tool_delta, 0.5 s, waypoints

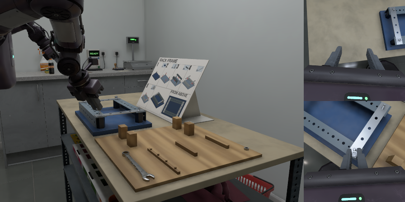R -204 204 892, 26 80 54, 90 0 -43, 12. L -473 91 1343, 55 82 15, 27 0 -96, 60. Base. Camera 309, 0 20 98, 100 1 0

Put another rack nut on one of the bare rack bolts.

R507500510500500500498 L500500500500500500500 B500501500
